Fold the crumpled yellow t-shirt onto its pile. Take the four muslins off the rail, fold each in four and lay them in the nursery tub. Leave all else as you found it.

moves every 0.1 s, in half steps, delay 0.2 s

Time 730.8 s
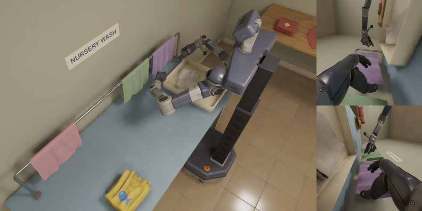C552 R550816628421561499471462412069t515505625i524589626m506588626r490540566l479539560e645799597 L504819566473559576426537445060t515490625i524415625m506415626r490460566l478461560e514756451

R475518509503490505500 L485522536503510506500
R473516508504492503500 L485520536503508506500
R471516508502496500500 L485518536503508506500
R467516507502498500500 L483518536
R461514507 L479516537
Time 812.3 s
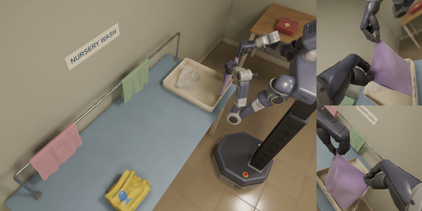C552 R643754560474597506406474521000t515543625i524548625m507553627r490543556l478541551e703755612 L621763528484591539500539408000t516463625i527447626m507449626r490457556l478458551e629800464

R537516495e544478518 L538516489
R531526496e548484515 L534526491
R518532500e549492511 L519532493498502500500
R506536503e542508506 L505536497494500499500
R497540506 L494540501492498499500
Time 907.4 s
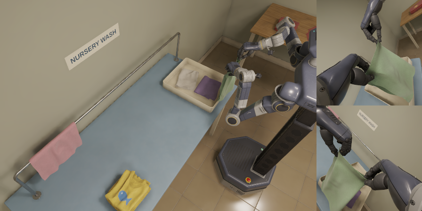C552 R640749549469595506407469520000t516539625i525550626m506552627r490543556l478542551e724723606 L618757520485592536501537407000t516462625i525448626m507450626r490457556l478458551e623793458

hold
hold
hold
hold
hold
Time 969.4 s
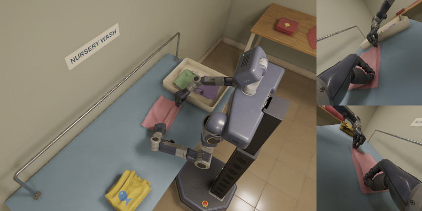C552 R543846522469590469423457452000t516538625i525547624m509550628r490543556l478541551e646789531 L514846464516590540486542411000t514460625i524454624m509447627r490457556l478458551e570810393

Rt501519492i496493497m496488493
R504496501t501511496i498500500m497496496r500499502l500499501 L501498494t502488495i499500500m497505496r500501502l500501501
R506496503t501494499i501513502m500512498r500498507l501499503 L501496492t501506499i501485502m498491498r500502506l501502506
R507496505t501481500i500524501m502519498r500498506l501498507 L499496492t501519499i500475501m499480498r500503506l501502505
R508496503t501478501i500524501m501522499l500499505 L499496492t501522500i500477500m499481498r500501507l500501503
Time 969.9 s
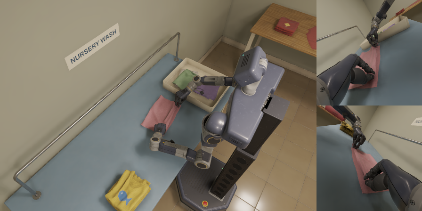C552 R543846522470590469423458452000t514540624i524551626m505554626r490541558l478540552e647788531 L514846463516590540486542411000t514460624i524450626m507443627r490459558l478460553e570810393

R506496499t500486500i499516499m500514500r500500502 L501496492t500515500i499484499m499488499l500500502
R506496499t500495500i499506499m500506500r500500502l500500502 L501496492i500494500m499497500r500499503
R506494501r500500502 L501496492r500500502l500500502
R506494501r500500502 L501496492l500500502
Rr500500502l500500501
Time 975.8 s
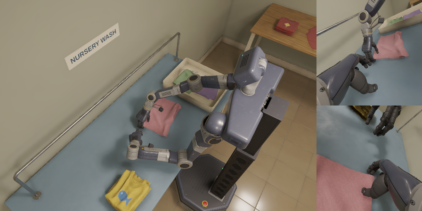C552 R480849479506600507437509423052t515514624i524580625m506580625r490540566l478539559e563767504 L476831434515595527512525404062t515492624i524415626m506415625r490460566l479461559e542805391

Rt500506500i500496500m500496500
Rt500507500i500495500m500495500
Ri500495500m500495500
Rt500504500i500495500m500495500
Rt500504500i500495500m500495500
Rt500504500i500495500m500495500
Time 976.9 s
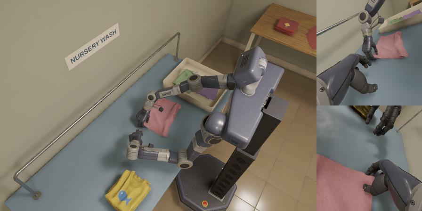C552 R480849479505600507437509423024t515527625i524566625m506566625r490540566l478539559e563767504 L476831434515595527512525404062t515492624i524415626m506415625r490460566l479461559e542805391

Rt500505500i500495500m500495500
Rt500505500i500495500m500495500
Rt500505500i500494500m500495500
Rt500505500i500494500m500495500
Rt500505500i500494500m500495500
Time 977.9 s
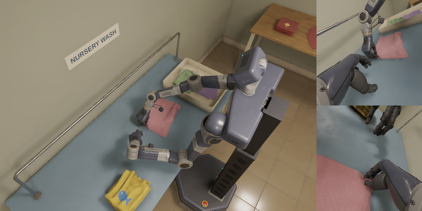C552 R480849479505600507437509423000t515537626i525552626m506552626r490540566l478539559e563767504 L476831434515595527512525404062t515492624i524415626m506415625r490460566l479461559e542805391

Rt501515495i498493498m500495497r500500498l501500499
Rt502520492i497490496m499492495r500500497l501500497
Rt502521492i496490496r500500497
Rt502521493r500500497l501500497
Rr500500497
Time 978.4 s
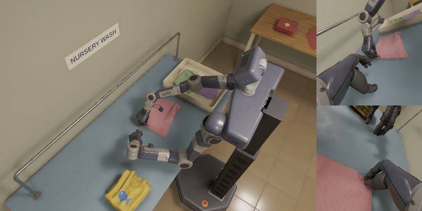C552 R480849479505600507437509423000t515538626i524548625m506552626r490540563l479539557e563767504 L476831434515595527512525404062t515492624i524415626m506415625r490460566l479461559e542805391

Rr500500497l501501498
Rr500500497l500500498
Rl500500498
R504494501r500501497l500500498
R504478499500504500500l500501498
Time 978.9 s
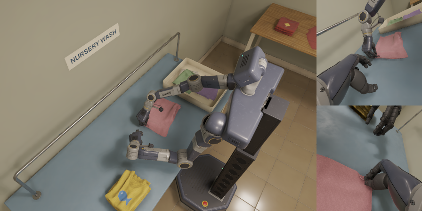C552 R480849479505600507437509423000t514538626i523548625m506552626r490540559l479540553e563767504 L476831434515595527512525404062t515492624i524415626m506415625r490460566l479461559e542805391

R503462496500506502500
R503454494498506502500r499501499l500501499e505476535
R505454495498508502500l500501499e502474533
R503454496498508502500r500501499e504476529
R503454496498506500500r500502499l500501500
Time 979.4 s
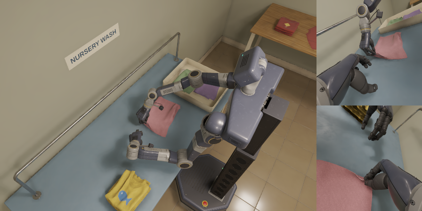C552 R480840478505600506433507426000t514538626i523548625m506551626r490542556l478541551e565762513 L476831435515595527512525404062t515492624i524415626m506415625r490460566l479461559e542805391

R503454496498506500500
R503454494498508502500
R501454494498508502500
R503458496500506502500
R502474498500504500500
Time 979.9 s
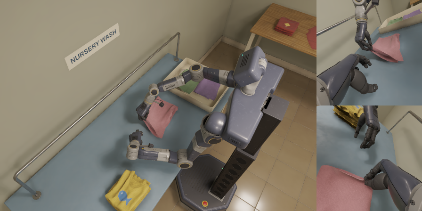C552 R480828477504600504428506431000t514538626i523548625m506551626r490543556l478542551e566756520 L476831434515595527512525404062t515492624i524415626m506415625r490460566l479461559e542805391

R502490500
hold
hold
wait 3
R506488501499508504500
R508478501497516508500e514478528
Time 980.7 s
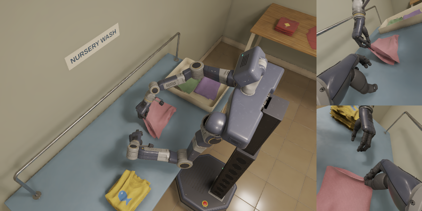C552 R480824476504600503426506432000t514538626i523548625m506551626r490543556l478542551e566754521 L476831434515595527512525404062t515492624i524415626m506415625r490460566l479461559e542805391

R510472503495520507500
R510472503495520505500
R510474501497520508500
R510474499497520508500
R510476499495518505500
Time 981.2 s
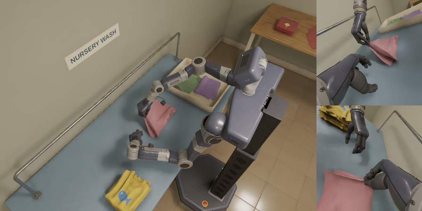C552 R481819477499600500417499445000t514538626i523548625m506552626r490543556l478542551e570747528 L476831435515595527512525404062t515492624i524415626m506415625r490460566l479461559e542805391

R508476501495518505500
R508474501497520508500
R510474501497520508500e505460509
R510474501495520505500
R508476501495518505500
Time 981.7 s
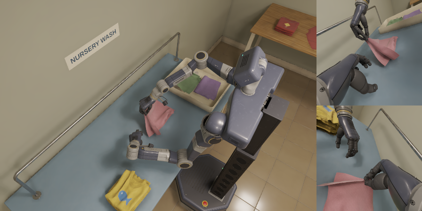C552 R482812477492600498408492461000t514538626i523548625m506552626r490543556l478542551e572738532 L476831435515595527512525404062t515492624i524415626m506415625r490460566l479461559e542805391

R506484501497512504500
R504494501500504502500
hold
hold
hold
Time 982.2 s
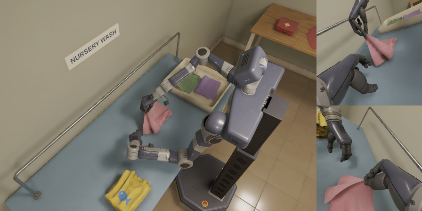C552 R483808477488599496405488472000t514538626i523548625m506552626r490543556l478542551e572735533 L476831434515595527512525404062t515492624i524415626m506415625r490460566l479461559e542805391

hold
hold
hold
hold
hold
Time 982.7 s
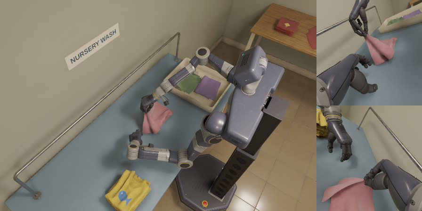C552 R483808477488599496405488471000t514538626i523548625m506552626r490543556l478542551e572735533 L476831434515595527512525404062t515492624i524415626m506415625r490460566l479461559e542805391

hold
hold
hold
hold
hold
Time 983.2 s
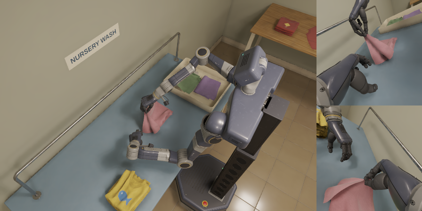C552 R483808477488599496405488471000t514538626i523548625m506552626r490543556l478542551e572735533 L476831434515595527512525404062t515492624i524415626m506415625r490460566l479461559e542805391

hold
hold
hold
hold
hold
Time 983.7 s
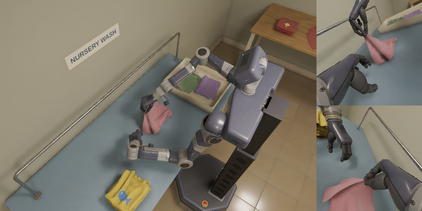C552 R483808477488599496405488471000t514538626i523548625m506552626r490543556l478542551e572735533 L476831434515595527512525404062t515492624i524415626m506415625r490460566l479461559e542805391

hold
hold
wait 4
R494508497500496500500
R487518494500490502500
R485522494500488502500
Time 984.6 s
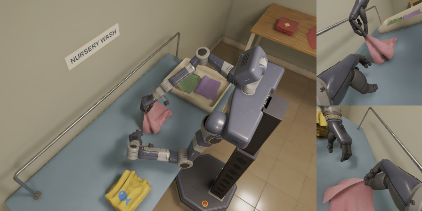C552 R482809477488599496405488470000t514538626i523548625m506552626r490543556l478542551e572736533 L476831434515595527512525404062t515492624i524415626m506415625r490460566l479461559e542805391

R486520496500488502500
R487520494500488502500
R487522494500488502500
R489524494498488502500
R489524494498488502500
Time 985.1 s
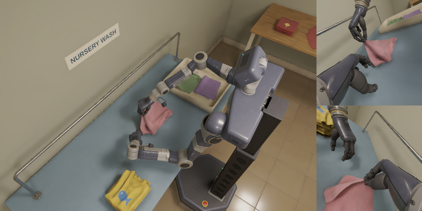C552 R477816475488599495410487459000t514538626i523547625m506551626r490543556l478542551e570744529 L476831434515595527512525404062t515492624i524415626m506415625r490460566l479461559e542805391

R488522496500488500500
R488522496502488500500
R489524494500488502500
R491522495500490502500
R496514497500494500500
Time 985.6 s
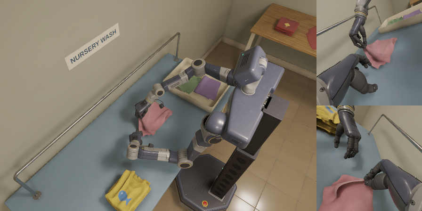C552 R473823474488599493415486449000t514538626i523547625m506551626r490543556l478542551e569755524 L476831434515595527512525404062t515492624i524415626m506415625r490460566l479461559e542805391

hold
hold
hold
hold
L537498497494504511500
L570500493487510522500
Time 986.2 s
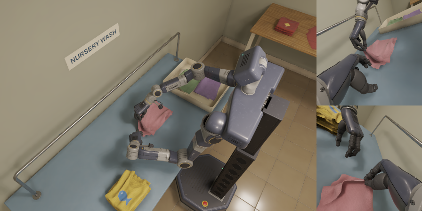C552 R472825473488599492416486447000t514538626i523547625m506551626r490543556l478542551e568757522 L476831434515595527512525404062t515492624i524415626m506415625r490460566l479461559e542805391

L579500495485512524500
L572500502487510524500
L561504512487512524500
L552506521485512524500
L542508534487510524500
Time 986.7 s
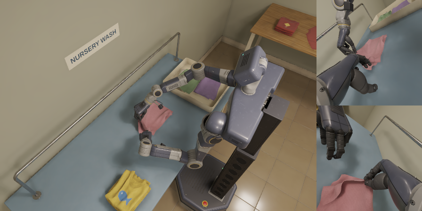C552 R473824473488599492416486447000t514538626i523547625m506551626r490543556l478542551e568757522 L492831434496599515499515401062t515492624i524415626m506415625r490460566l479461559e563809393

L536510543489510523500
L535512553491510523500
L534514561491510523500
L532518561491510523500
L528520558491510521500
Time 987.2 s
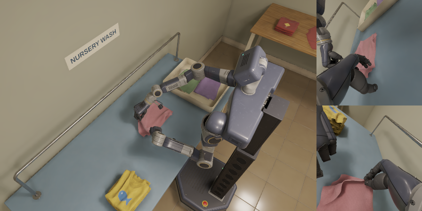C552 R472825473488599492416486447000t514538626i523547625m506551626r490543556l478542551e568757522 L502834445475597505487502401062t515492624i524415626m506415625r490460566l479461559e576809393

L521518551493508519500
L514516542496506516500
L507516537497504510500
L500514532
L492512527
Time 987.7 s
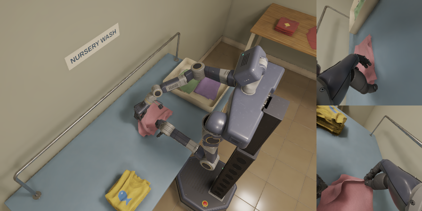C552 R473825474488599492416486447000t514538626i523547625m506551626r490543556l478542551e568757522 L506839459459591501481492402062t515492624i524415626m506415625r490460566l479461559e578809391

L489512525
L485510520502500500500
L482510514
L480510511
L480508511
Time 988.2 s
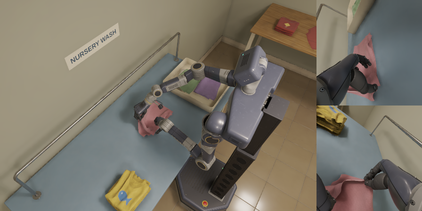C552 R472825474488599492416486447000t514538626i523547625m506551626r490543556l478542551e568757522 L503843466458591501480492402062t515492624i524415626m506415625r490460566l479461559e571809392

L489502509
L497500504
hold
hold
L497498490
